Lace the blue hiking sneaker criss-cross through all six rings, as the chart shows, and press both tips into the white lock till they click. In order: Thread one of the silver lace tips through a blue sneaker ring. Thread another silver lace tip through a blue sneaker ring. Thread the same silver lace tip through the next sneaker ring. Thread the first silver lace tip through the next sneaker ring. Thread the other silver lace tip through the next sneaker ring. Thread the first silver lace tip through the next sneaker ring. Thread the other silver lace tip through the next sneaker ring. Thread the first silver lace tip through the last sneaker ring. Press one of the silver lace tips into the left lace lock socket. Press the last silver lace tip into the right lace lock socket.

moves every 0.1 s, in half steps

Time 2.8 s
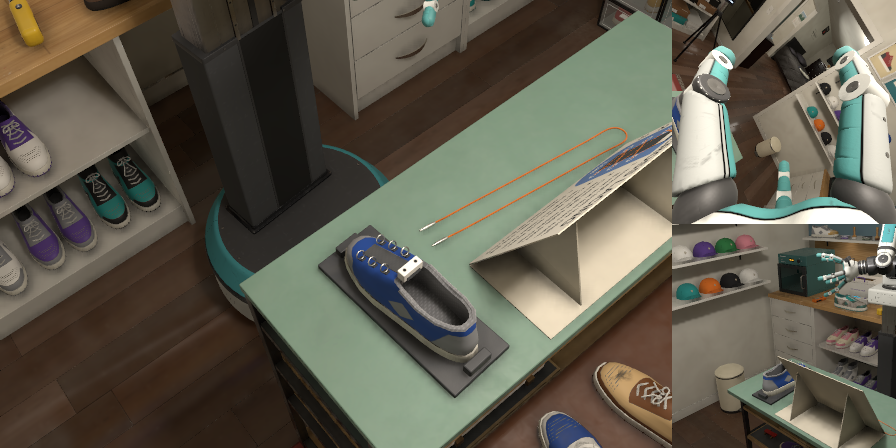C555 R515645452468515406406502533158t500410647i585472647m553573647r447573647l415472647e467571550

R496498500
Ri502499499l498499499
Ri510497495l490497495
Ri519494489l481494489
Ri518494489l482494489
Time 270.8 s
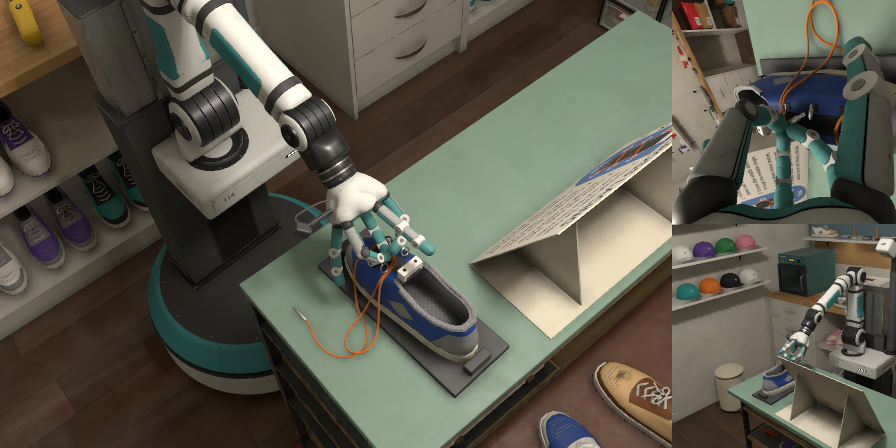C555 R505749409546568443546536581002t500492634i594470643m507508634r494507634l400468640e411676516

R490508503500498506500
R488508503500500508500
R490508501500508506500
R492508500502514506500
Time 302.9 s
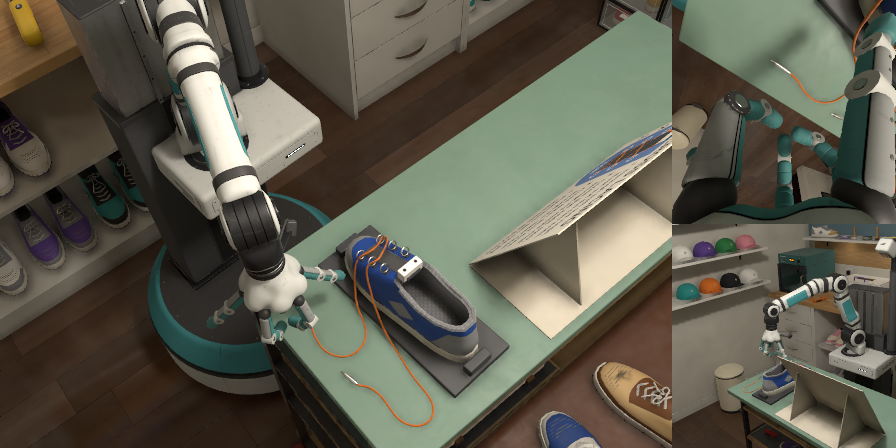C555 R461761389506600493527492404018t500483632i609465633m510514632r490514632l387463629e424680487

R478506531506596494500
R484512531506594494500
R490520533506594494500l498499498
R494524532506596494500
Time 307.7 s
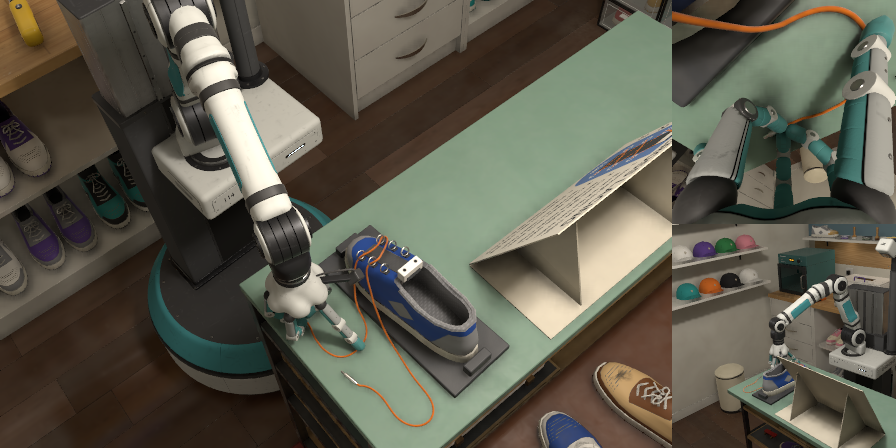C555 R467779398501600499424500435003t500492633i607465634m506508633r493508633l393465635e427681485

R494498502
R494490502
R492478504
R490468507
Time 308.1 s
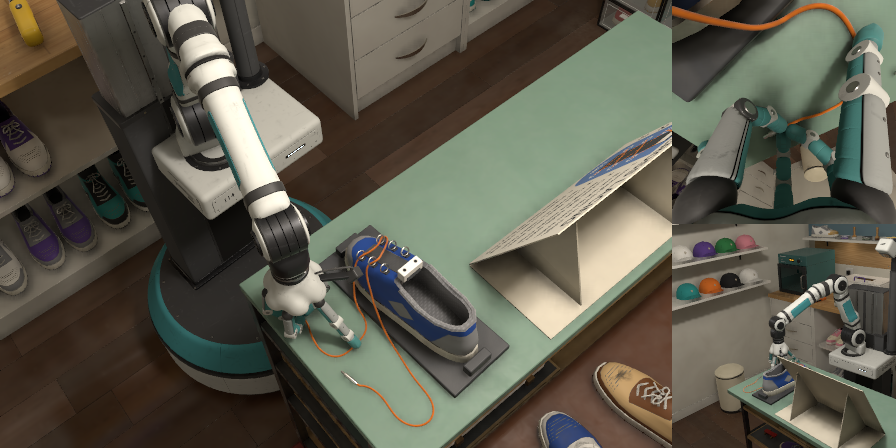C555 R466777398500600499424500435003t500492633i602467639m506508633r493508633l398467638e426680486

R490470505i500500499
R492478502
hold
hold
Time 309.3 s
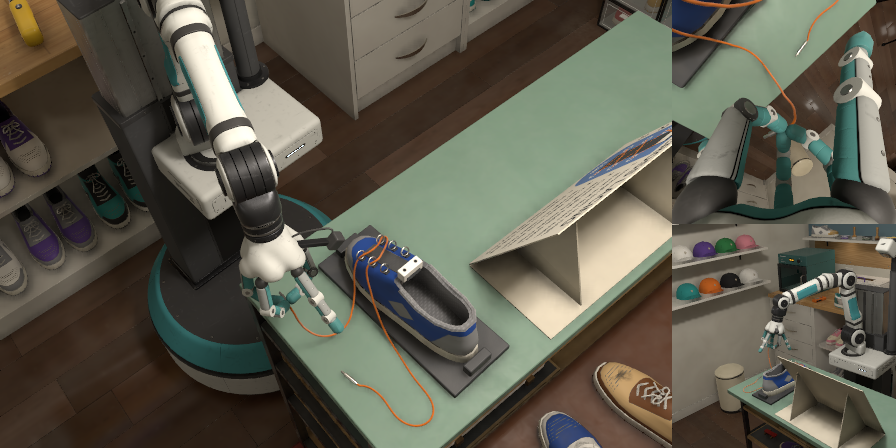C555 R465745387512594468417491445003t500492633i597468642m506507633r493508633l398467639e419676500

R502398458467510482500
R516398459469508480500
R530394460471508479500
R540394462473506479500
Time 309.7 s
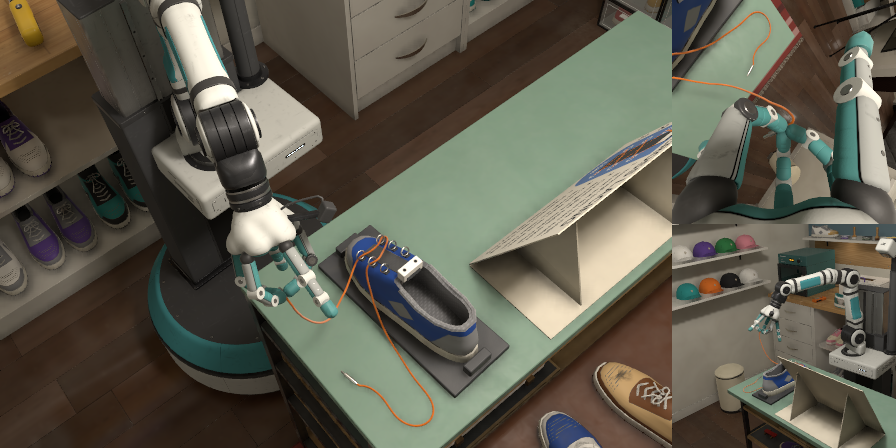C555 R469722377521581446412492453003t500492633i597468642m506507633r493508633l398467639e417676505

R546396462473504479500
R550398461473504479500
R552400465477502479500
R559412477483502477500
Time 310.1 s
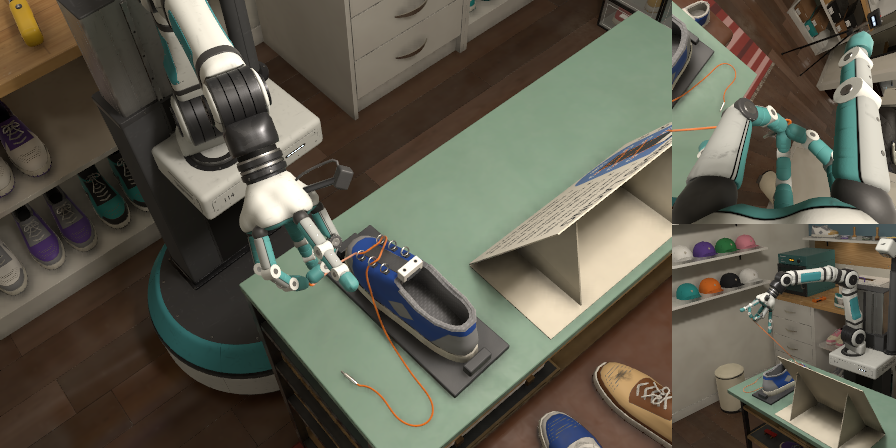C555 R480699368531566431410497457003t500492633i597468642m506507633r493508633l398467639e419676502

R570430490489504475500m497497497r503497497
R585450508499506472500r503496497
R595468523509506472500
R600478531515504471500
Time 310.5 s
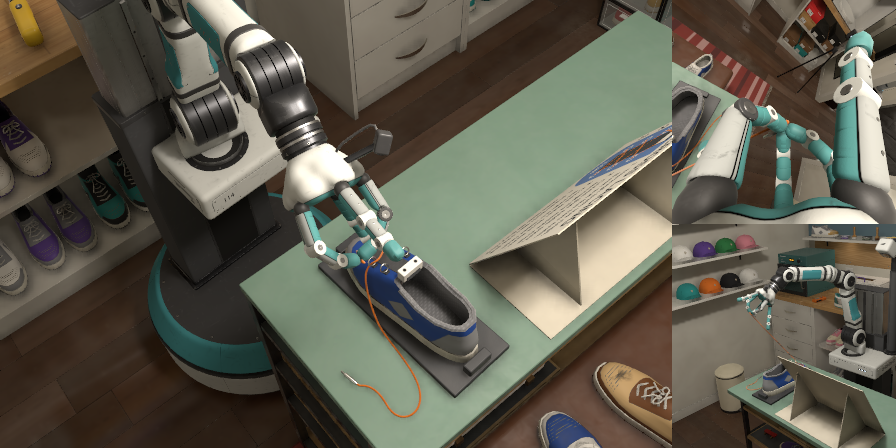C555 R499687369540558429409515461003t500492633i597468642m506507633r493508633l398467639e423677497

R600482533517504471500r504496497
R596484531517504471500
R592484533517504473500
R590486537519504475500
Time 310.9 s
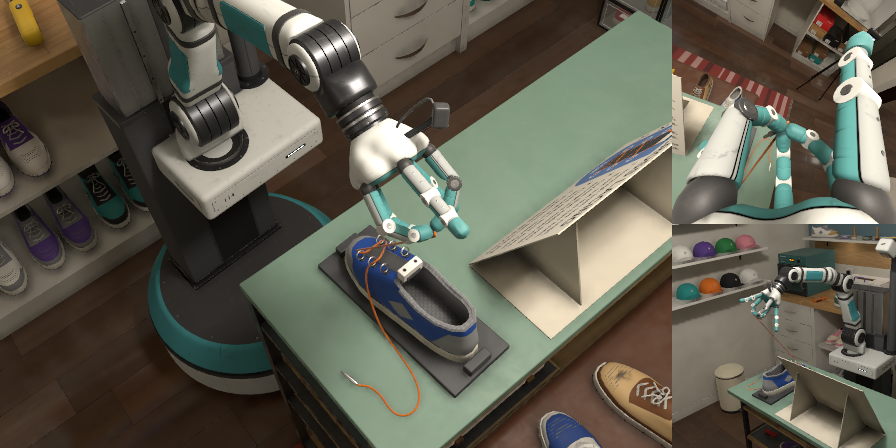C555 R522684376550557435413539468003t500492633i597468642m506507633r493508634l398467639e430679492

R588490543521504473500
R581496552521506473500
R573500560523506475500
R571504562523506477500
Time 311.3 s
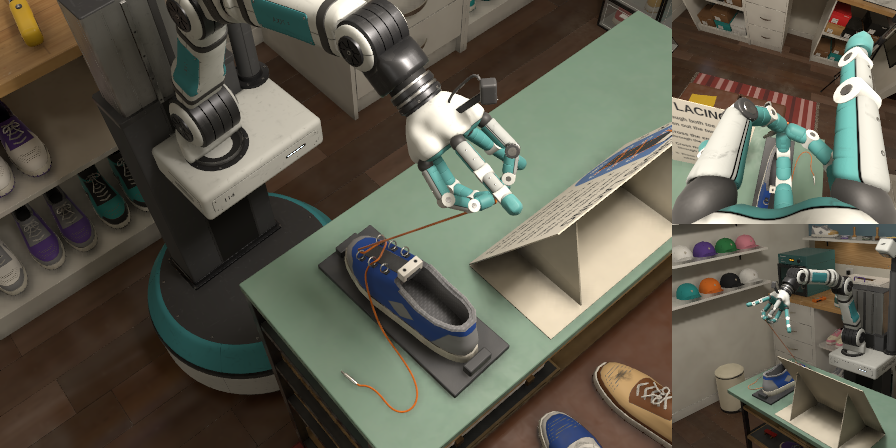C555 R539683385557557441421557479003t500492633i597468642m506508633r493508634l398467639e436681491

R571506560523506477500
R569508554523506477500
R567510547523504481500
R561518527517502487500
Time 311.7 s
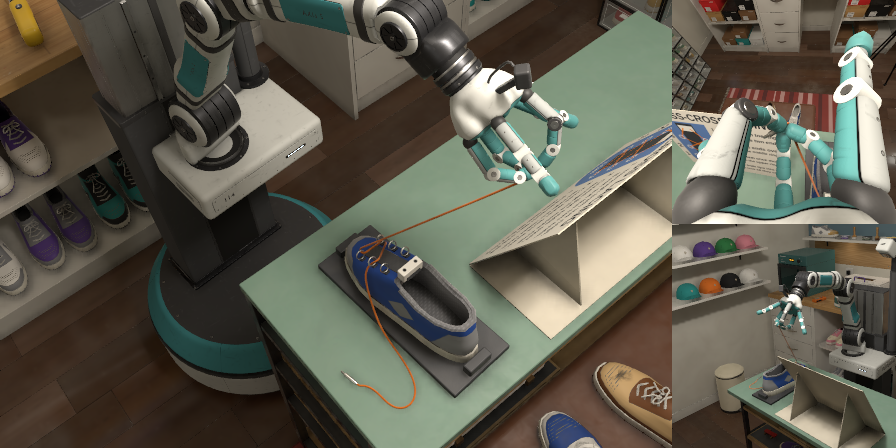C555 R557685400564557449432573496003t500492633i597468642m506508633r493508634l398467639e441682491

R556528505510502491500
R554534489506500494500
R553536483504500496500
R549534483
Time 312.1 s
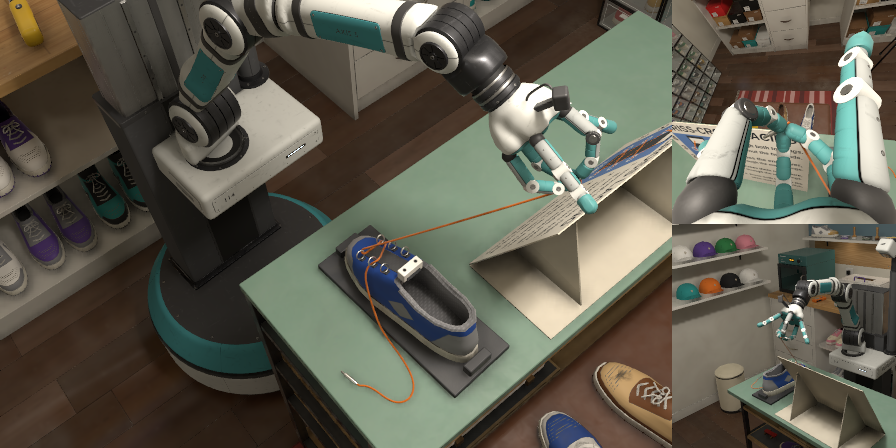C555 R570693398566557451435576501003t500492633i597468642m506508633r493508634l398467639e450687486

R545532486502500498500
R537526486502500496500
R525520489
R496504500
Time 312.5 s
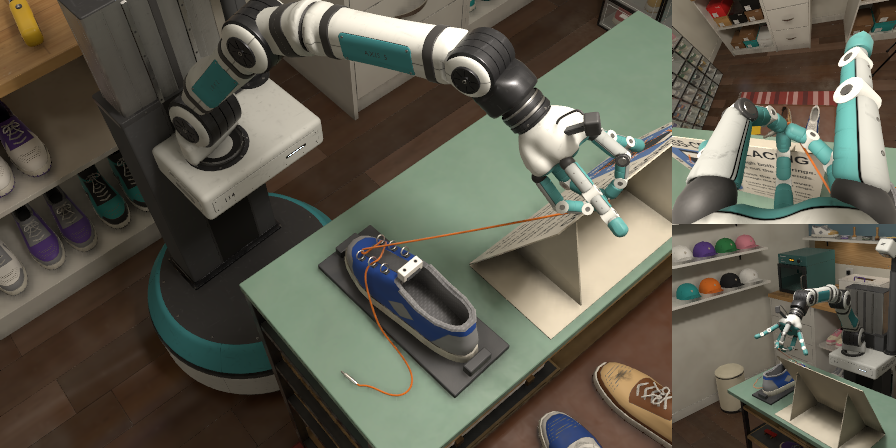C555 R580700396567557452436577502003t500492633i597468642m506508633r493508634l398467639e457693482

R462488510500500502500
R433472520500500504500
R417472526500500506500
R416480540497494512500
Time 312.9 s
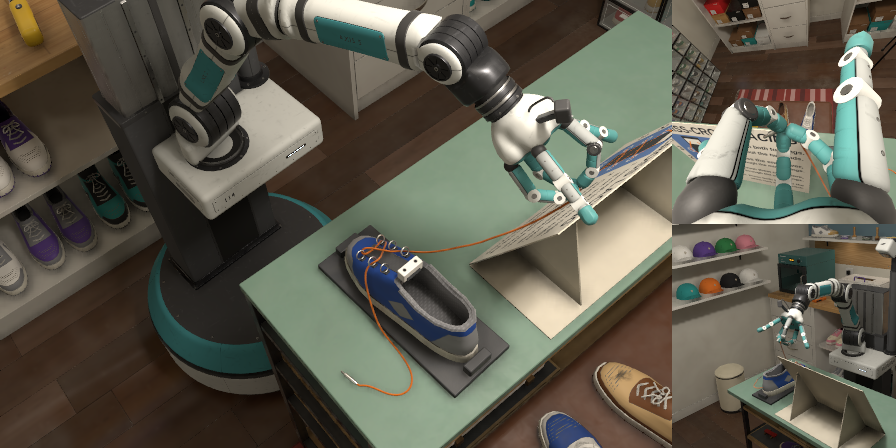C555 R567696399566558452434575502003t500492633i597468642m506508633r493508634l398467639e447685488

R425492554493486520500
R434506570489478527500
R438518579488470533500
R440534575488466539500
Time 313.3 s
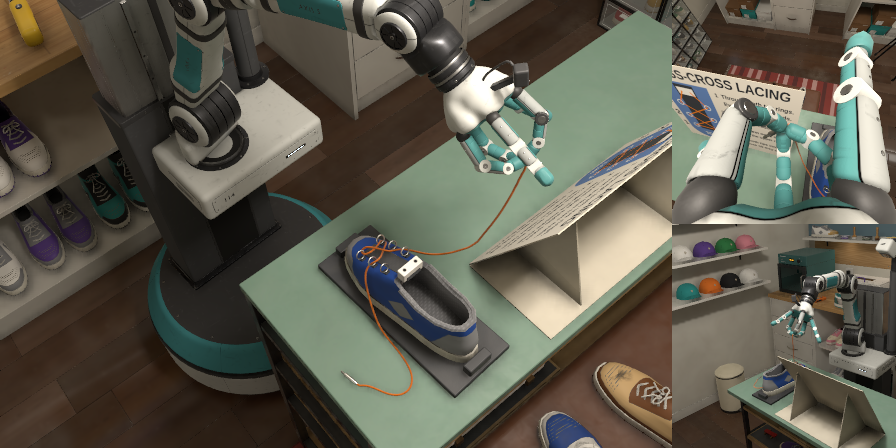C555 R554697412562565456424564488003t500492633i597468642m506507633r493508634l398467639e433679499

R443552561490464543500
R446566545494464542500
R448572533496466542500
R447578525498466542500
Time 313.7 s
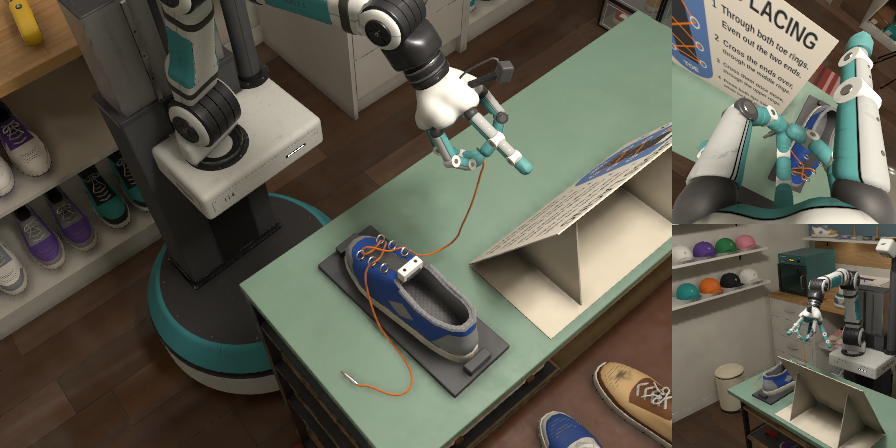C555 R542709425550580466415537462003t500492633i597468642m506507633r493508634l398467639e427677503

R449580517500466540500
R452574502502472534500
R456566492503478528500
R467550490505486520500
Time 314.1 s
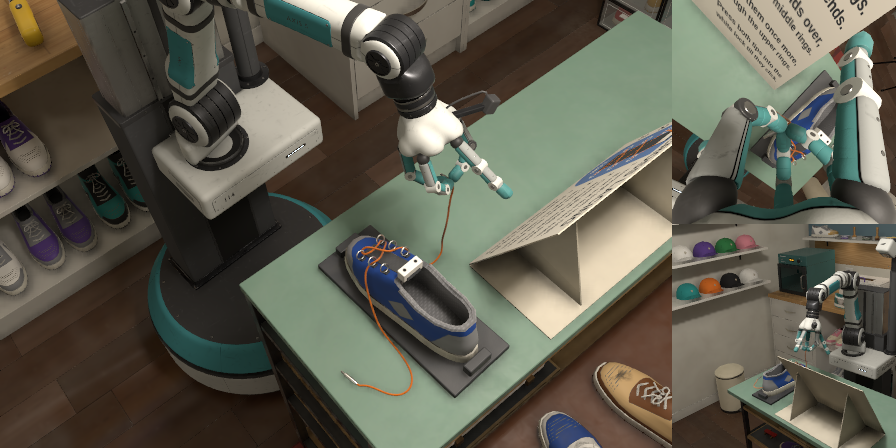C555 R530729427532592476420512441003t500492633i597468642m506507633r493508634l398467639e428677502

R480532493503492514500
R488514497
hold
R496496500502500500500
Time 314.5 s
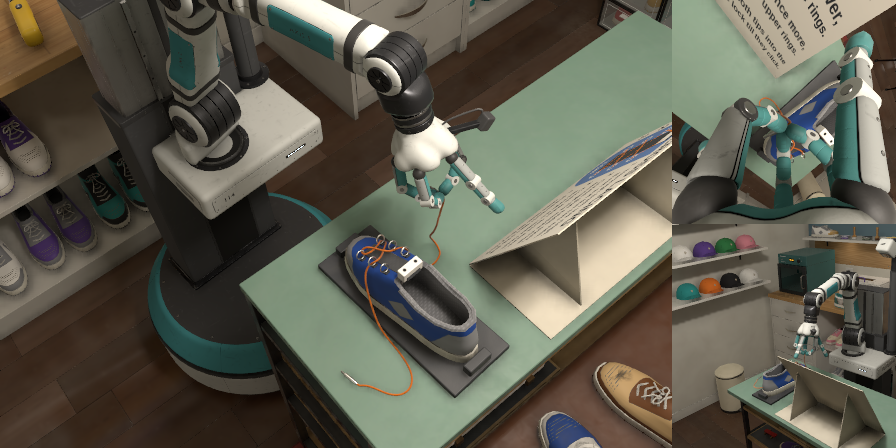C555 R527734426527594479422508438003t500492633i597468642m506507633r493508634l398467639e429677501

hold
R498498498500500500500
hold
hold
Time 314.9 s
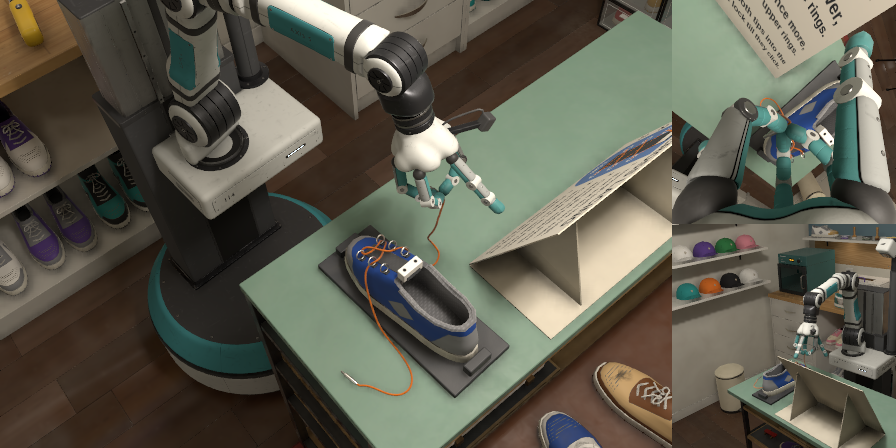C555 R527733426526594479422508438003t500492633i597468642m506507633r493508634l398467639e429678501

hold
hold
hold
R494498500
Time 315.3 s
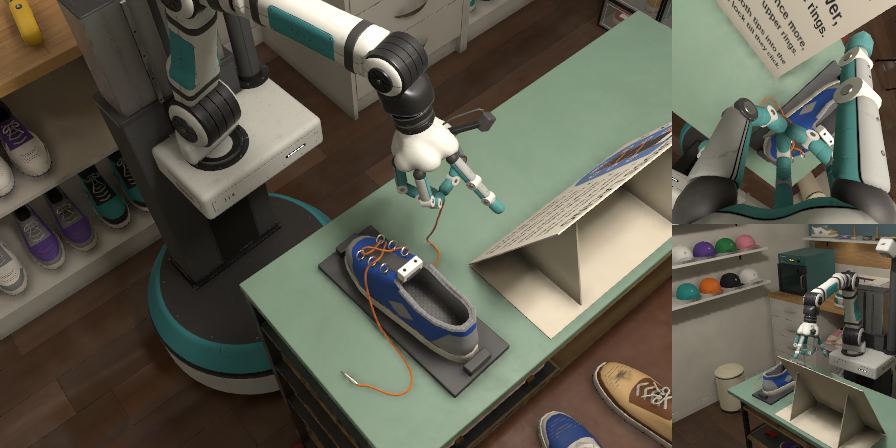C555 R527733426526594479422508438003t500492633i597468642m506507633r493508634l398467639e429678501

hold
R496496500
hold
hold
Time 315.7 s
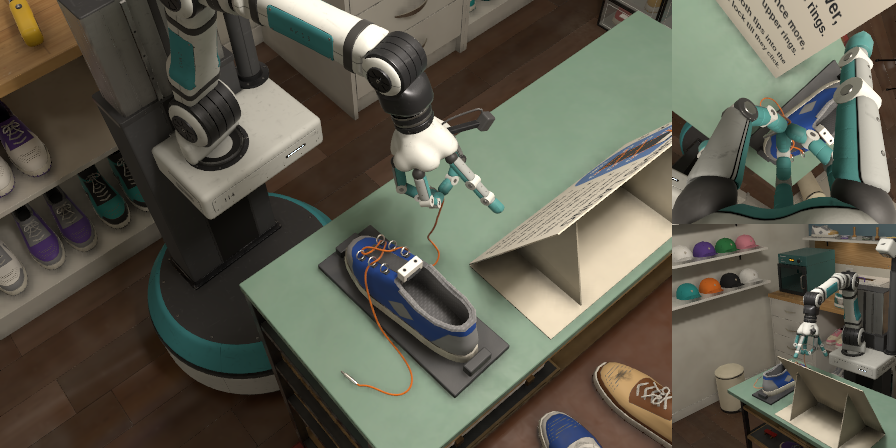C555 R527733426526594479422508438003t500492633i597468642m506507633r493508634l398467639e429677501

hold
hold
R502482492496500496500
R509460480494502492500
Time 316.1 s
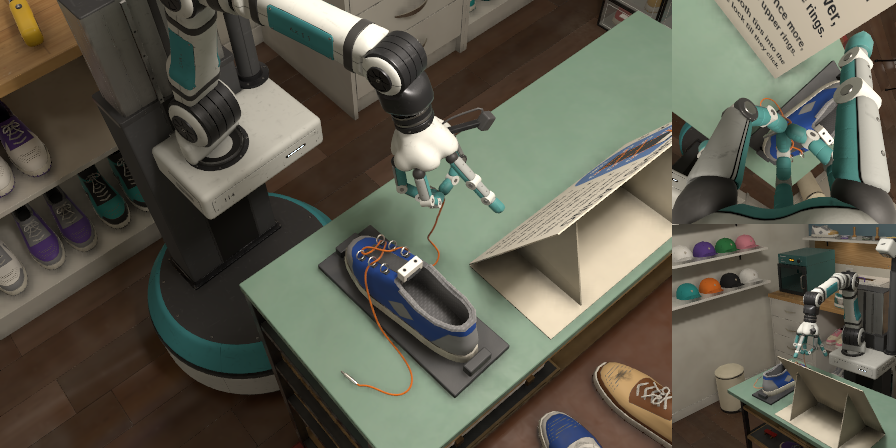C555 R527733426527594479422508438003t500492633i597468642m506507633r493508634l398467639e429677501

R516432465489504487500
R524412455483504481500
R527400449481504477500
R529394446481504475500
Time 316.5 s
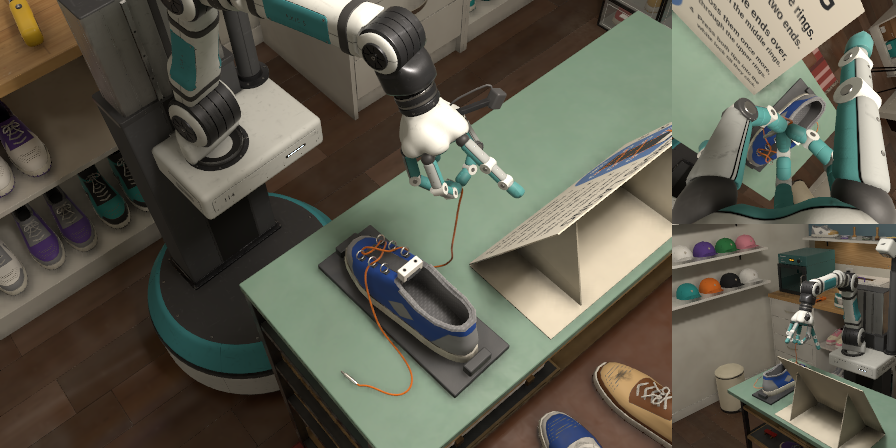C555 R533714416538586467422512439003t500492633i597468642m506507633r493508634l398467639e431678499

R529394444481504475500
R527394445479504477500
R529394444479504477500
R529400442481504475500
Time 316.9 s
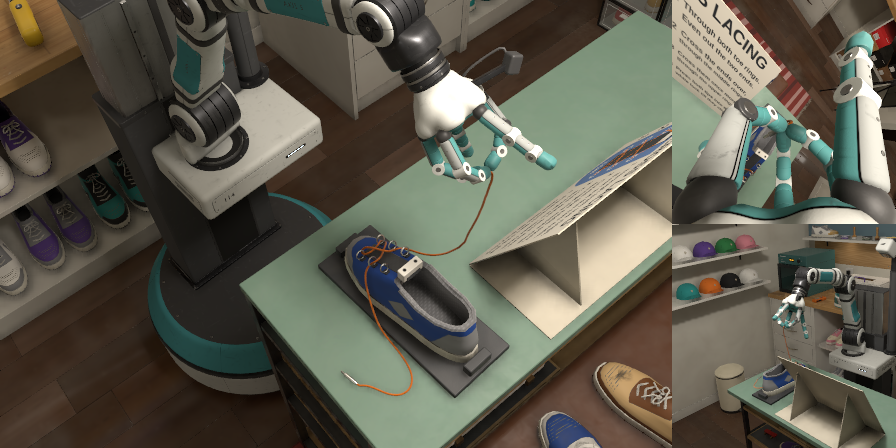C555 R541690403551573454422516439003t500492633i597468642m506507633r493508634l398467639e436680493

R527420435481502479500
R522442425483502485500
R518472419486504491500
R514496417488504497500
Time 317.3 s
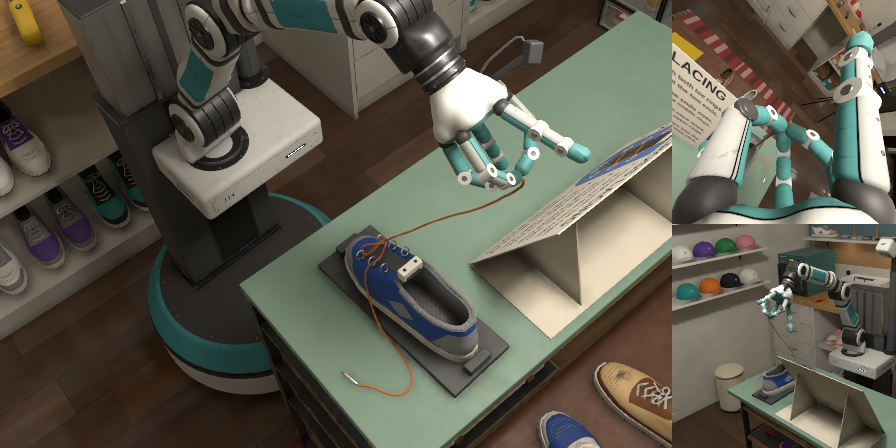C555 R547677387557561445423518439003t500492633i597468642m506507633r493508634l398467639e445686483

R514508419488502499500
R518518423490502499500
R527536435492500496500
R537554448492500496500
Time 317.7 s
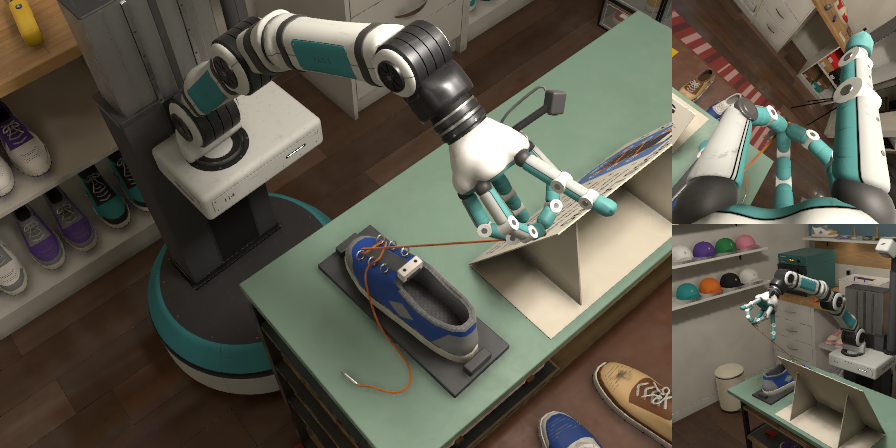C555 R550681371557557441422514439003t500492633i597468642m506508633r493508634l398467639e453696471

R540564456492500496500
R544570460494498498500
R542574462494498498500
R538574466494498498500
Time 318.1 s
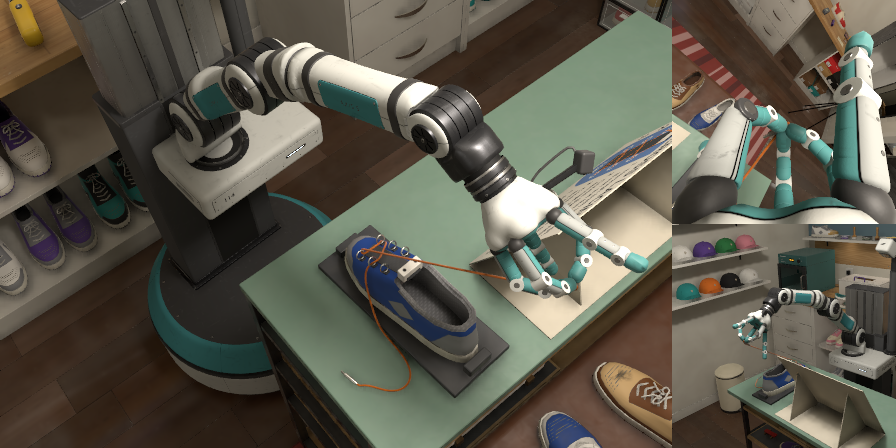C555 R562698360558553438423512437003t500492633i597468642m506508633r493508634l398467639e458702467

R517568487498496502500
R497564510502496506500
R472556536507498510500
R455554554509496514500
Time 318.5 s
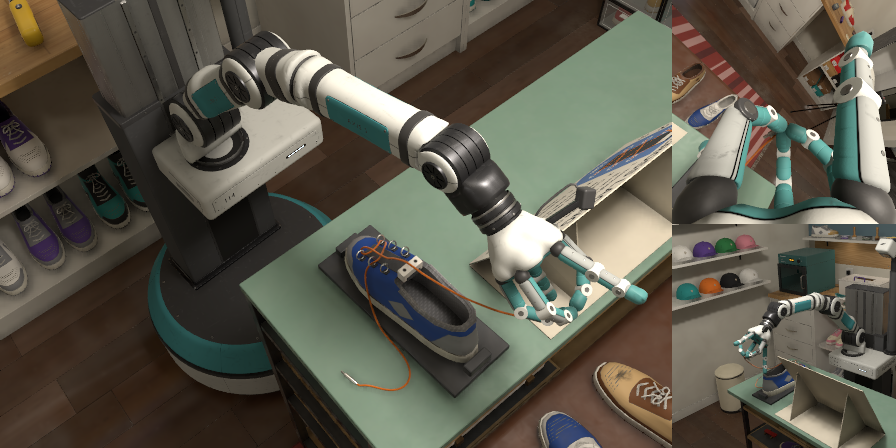C555 R562713362557556440424510436003t500492633i597468642m506507633r493508634l398467639e455698470

R445550565513496517500
R444550569517496521500
R442548571521496525500
R440544575523496527500
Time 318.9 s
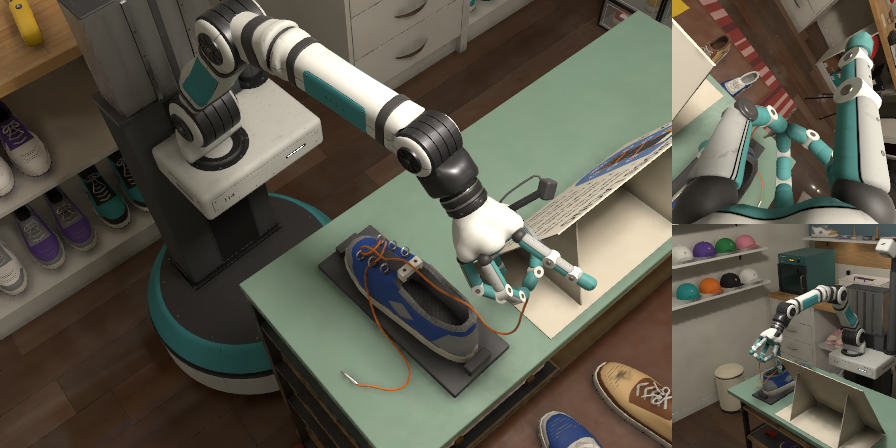C555 R550725377550570449425506434003t500492633i597468642m506507633r493508634l398467639e446688480

R438540579523496527500
R436534583525496525500
R440524583523500521500
R446516581521502519500
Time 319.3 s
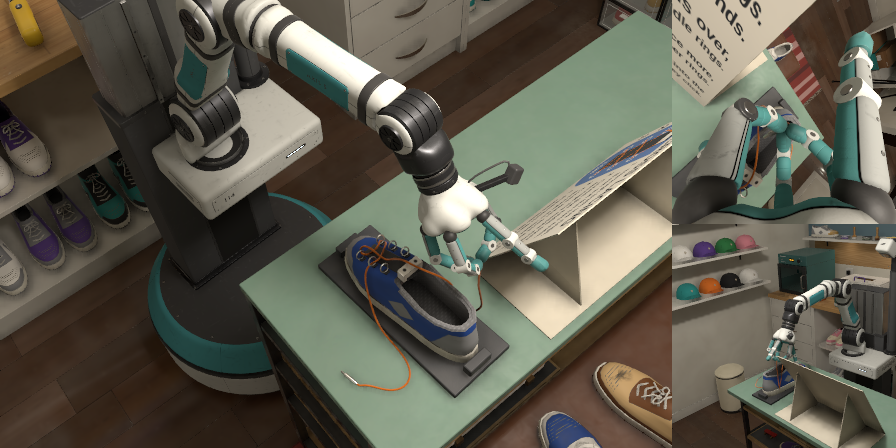C555 R537733395537585463426504433003t500492633i597468642m506507633r493508634l398467639e439682488

R450512579521502517500
R456510578521504515500
R472514580521506513500
R488518581519508511500
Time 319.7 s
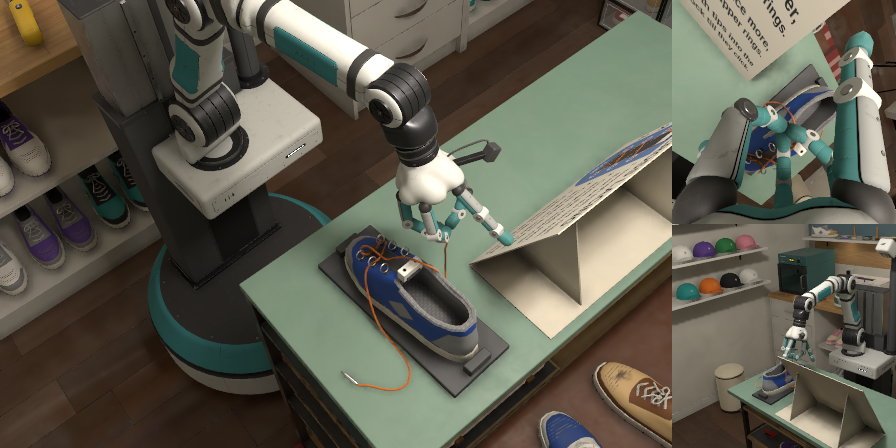C555 R528736411528592473424505435003t500492633i597468642m506507633r493508634l398467639e434679495

R498520576518508509500
R502520572516508509500
R503514556512506507500
R502508536508504504500
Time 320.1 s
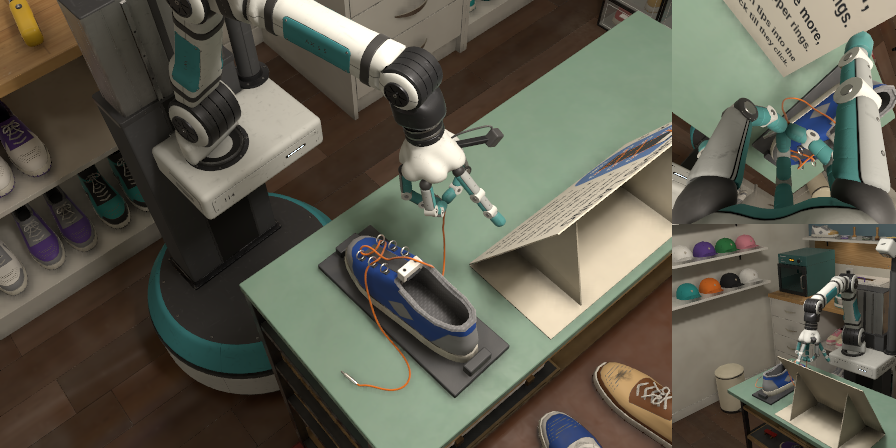C555 R529741429520597484419507441003t500492633i597468642m506507633r493508634l398467639e433679498

R499502518
hold
hold
hold
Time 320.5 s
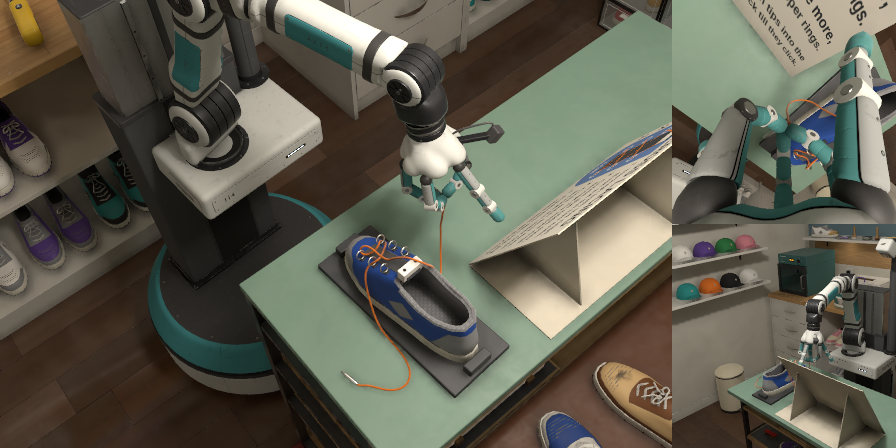C555 R529742431519597486419507442003t500492633i597468642m506507633r493508634l398467639e433679499

hold
hold
hold
hold
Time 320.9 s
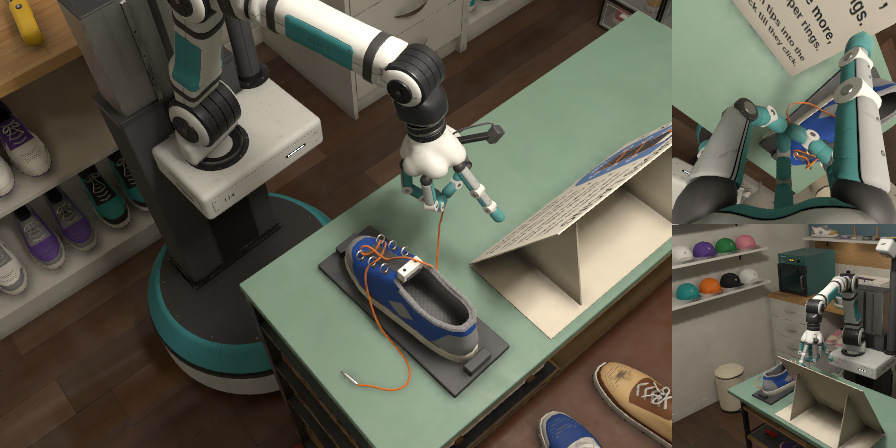C555 R529742431519597486419508442003t500492633i597468642m506507633r493508634l398467639e433679499

hold
hold
hold
hold
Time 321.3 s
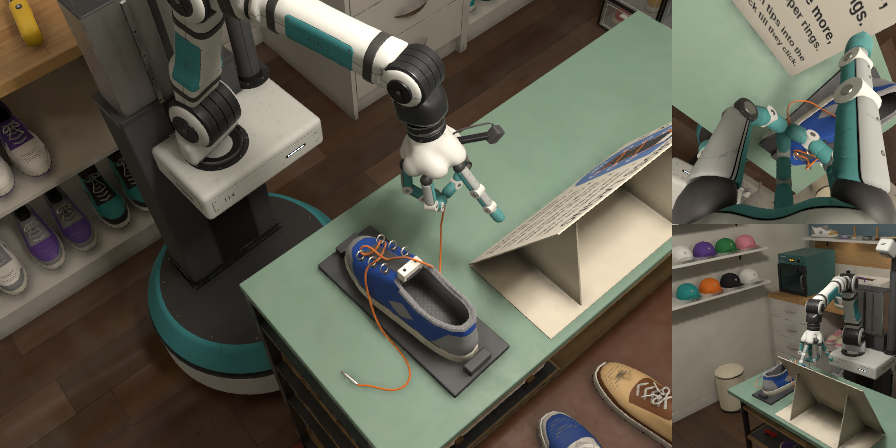C555 R529742431519597486419508442003t500492633i597468642m506507633r493508634l398467639e433679499

hold
R496498498
R490502495494496502500
R483506487488488503500
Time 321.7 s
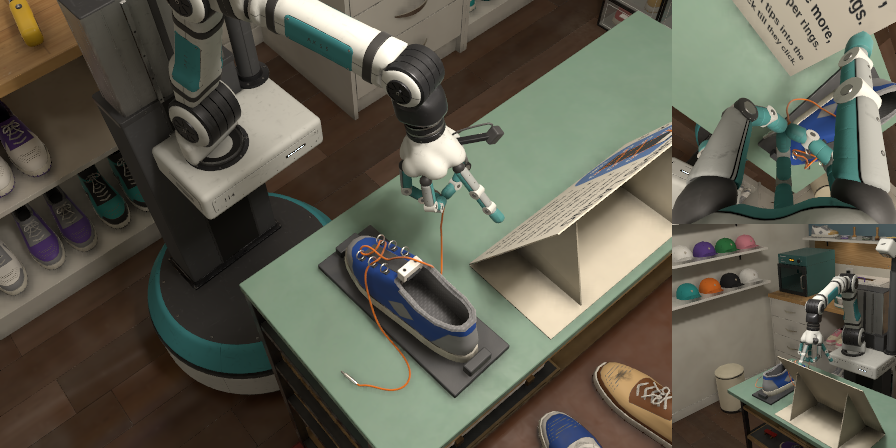C555 R528742431519597484420506441003t500492633i597468642m506507633r493508634l398467639e433678499

R471510475478482497500
R458514464469482490500
R452510458471494483500
R452508456479508479500
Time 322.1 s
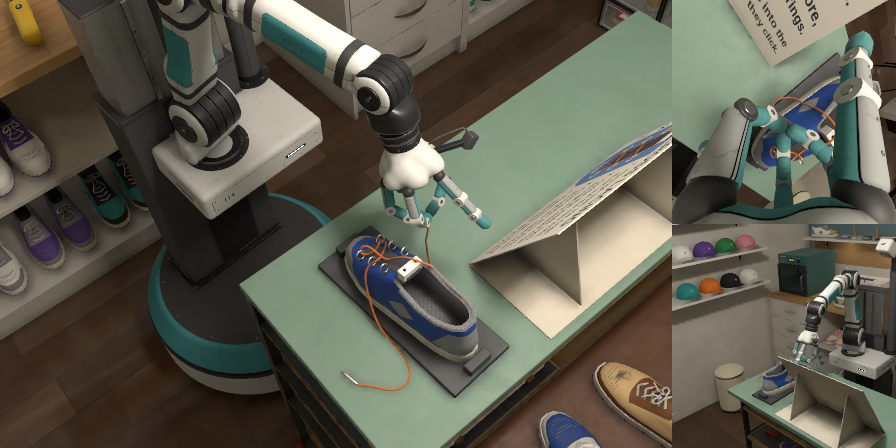C555 R522745424525592471426499432003t500492633i597468642m506507633r493508634l398467639e424676505

R452504454493526474500
R452498454503536472500
R456498460503536472500
R462502470500532470500
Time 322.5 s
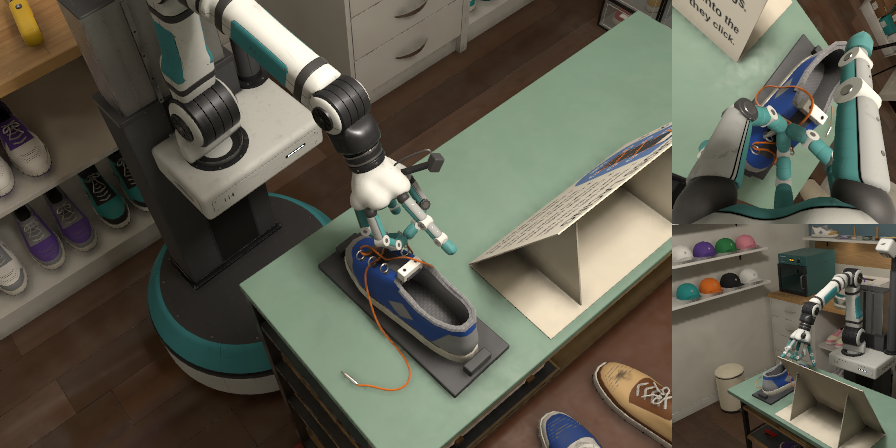C555 R511745413537584459414514451003t500492633i597468642m506507633r493508634l398467639e417676509

R471504481494528466500
R480508491490522464500
R488510499490514470500
R494512500491508480500
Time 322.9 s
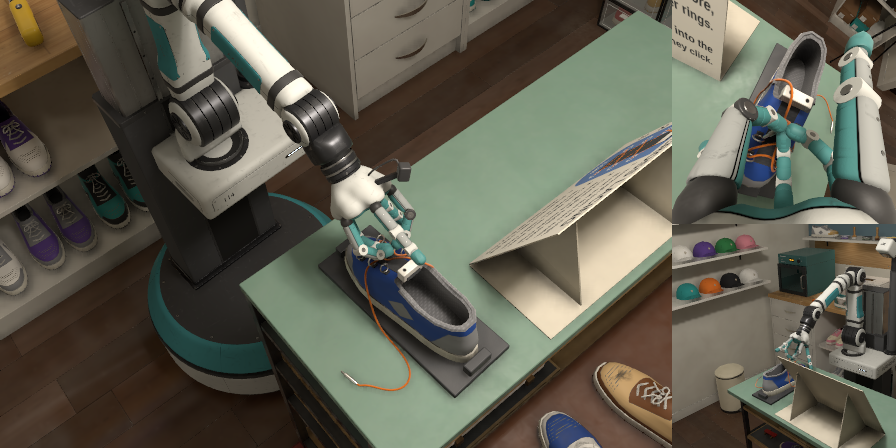C555 R507747410548571448413534465003t500492633i597468642m506507633r493508634l398467639e411676515

R500510502495504490500
R502508502
hold
hold
